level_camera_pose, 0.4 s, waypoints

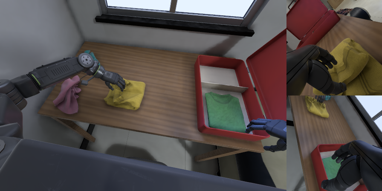R 371 420 96, -1 100 0, -50 0 87, 50, tips 12 8 104, 18 71 105, 3 70 105, -11 71 103, -23 73 92. L -140 554 386, 17 99 -2, -97 17 17, 43, tips 12 -11 105, 18 -68 105, 3 -67 105, -11 -68 102, -23 -69 92. Base. Head 10 58. Camera 612, 0 85 53, 100 0 0
R593605274499600500450500587050t500500500i500500500m500500500r500500500l500500500 L465639346517599498403517517043t500500500i500500500m500500500r500500500l500500500 B500500500 E500500

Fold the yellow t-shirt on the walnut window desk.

Rt500499500 L466637346504600500402504517055t500507500i500493500m500493500r500493500l500494500 E499500
